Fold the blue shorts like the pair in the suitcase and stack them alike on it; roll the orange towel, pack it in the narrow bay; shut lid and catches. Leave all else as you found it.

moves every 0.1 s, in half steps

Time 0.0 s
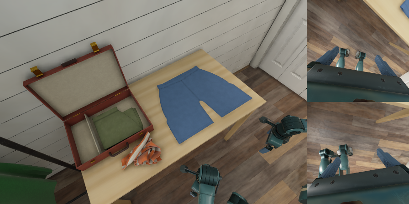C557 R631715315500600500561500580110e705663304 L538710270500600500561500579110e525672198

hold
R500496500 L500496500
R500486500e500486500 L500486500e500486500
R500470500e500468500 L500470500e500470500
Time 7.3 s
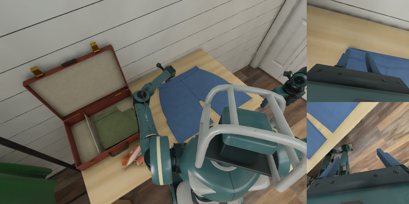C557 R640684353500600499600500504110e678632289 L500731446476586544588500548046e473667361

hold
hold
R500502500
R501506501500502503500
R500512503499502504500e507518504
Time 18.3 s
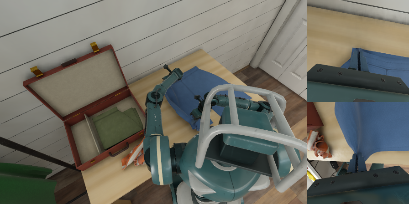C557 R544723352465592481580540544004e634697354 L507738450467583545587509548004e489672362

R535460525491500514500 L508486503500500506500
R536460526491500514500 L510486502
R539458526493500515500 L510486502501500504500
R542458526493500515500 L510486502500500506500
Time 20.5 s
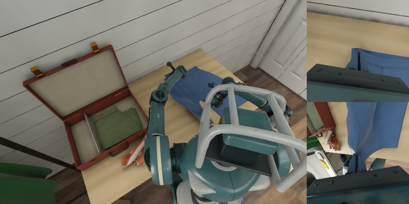C557 R557709361450582472572557540004e648693348 L511733450463581545587513548004e495671363

B503492500
B507486500
B510481500
B512476501
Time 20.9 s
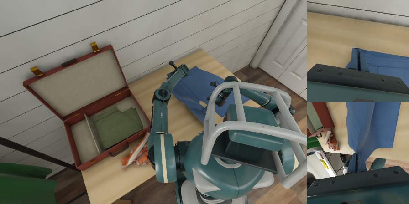C557 R562709364450582472572557540004e653693351 L515733453463581545587513548004e499671365

B513471501
B515468500
B517465500
B518464500
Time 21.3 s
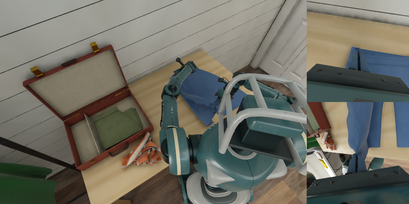C557 R575709370450582472572557540004e666693357 L528733460463581545587513548004e512671372

B518463501
B518463501
R500500500 B517464501
B516467500
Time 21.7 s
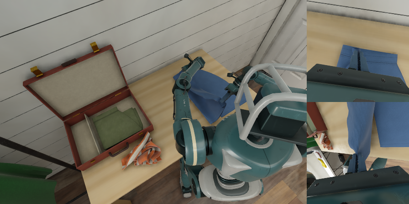C557 R590709379450582472572557540004e681693366 L543733468463581545587513548004e527671380

B515469500
B513473500
B511477500
B509482500
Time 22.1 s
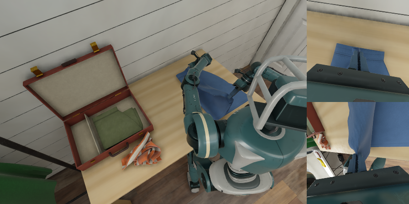C557 R602709385450582472571557540004e693693372 L555733474462581545587514548004e539671386

B506488500
B503494500
hold
hold
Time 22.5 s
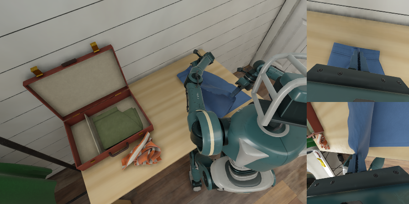C557 R605709387450582472572557540004e696693374 L558733476462581545587513548004e542671388

hold
hold
hold
hold
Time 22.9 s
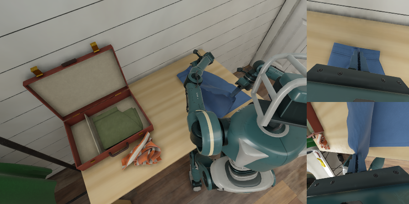C557 R605709387450582472572557540004e696693374 L558733476463581545587513548004e542671388

hold
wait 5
R499500499 L499500499 B500499500
R494500497 L494500497 B501498500
R492500494 L490500496 B502496500
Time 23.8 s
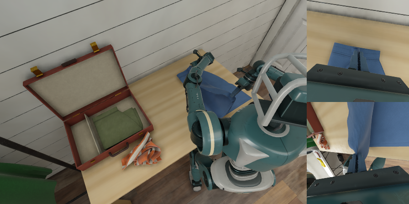C557 R605709387450582472572557540004e696693374 L558733476463581545587513548004e541671388

R489500494 L489500494 B503495500
R487500493 L487500493 B504494500
R486498491 L486500491 B504493500
R485498490 L485500490 B505491500
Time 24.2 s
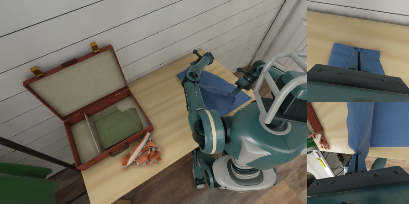C557 R605709387450582472572557540004e697693377 L557733476463581545587513548004e539670390

R483500488 L480500488 B505490500
R479500487 L479500487 B506489500
R476500487 L478502485 B507489501
R475498485 L476500487 B507488501
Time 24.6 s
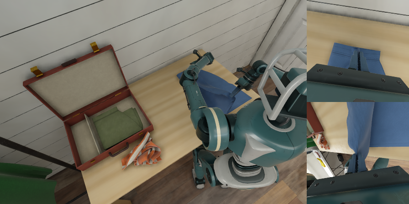C557 R604709387450582472572557540004e698694381 L557733476463581545587513548004e536668392

R475500485 L473500487 B507487500
R473500484 L473498484 B507486500
R472498483 L473500484 B508485500
R472498483 L472502483 B509485500
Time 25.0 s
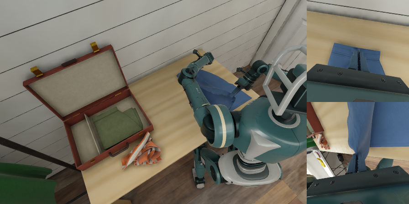C557 R605709387450582472572557540004e699695387 L557733476463581545587513548004e534667394

R472500483 L472500483 B509485500
R472500483 L471500484 B508485501
R471500481 L469500482 B508485501
R471500481 L471500481 B508485500
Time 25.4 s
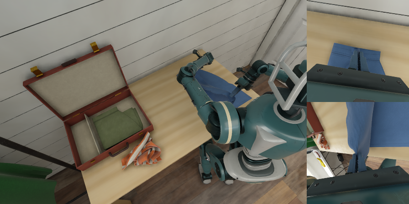C557 R605709387450582472572557540004e700695393 L557733476462581545587513548004e533665396

R472500483 L472500483 B508485500
R472498483 L473500484 B508486500
R472498483 L473500484 B508486500
R473500484 L473500484 B508487500
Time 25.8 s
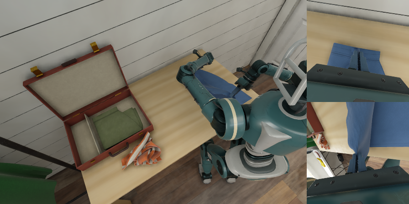C557 R604709387450582472572557540004e700696399 L557733476463581545586513548004e532664397

R476500487 L475500485 B507487501
R479500487 L478500488 B507488501
R479498487 L479500487 B506489500
R480498488 L480500488 B506490500
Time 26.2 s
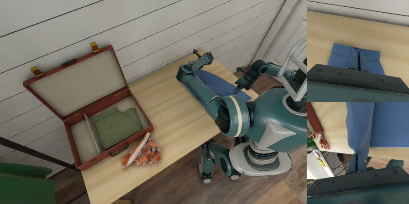C557 R605709387450582472572557540004e700696403 L557733477462581545586513548004e532664398

R482500490 L482500490 B505491500
R485500490 L483500491 B504492500
R487500490 L487500493 B503493500
R489500491 L490500493 B503494500
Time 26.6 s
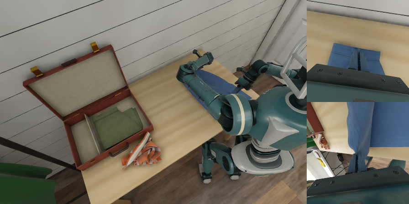C557 R605709387450582472572557540004e700696406 L557733477462581545586513549004e533663398

R493500496 L492500494 B503496500
R494498497 L494500497 B502497500
R496498499
hold
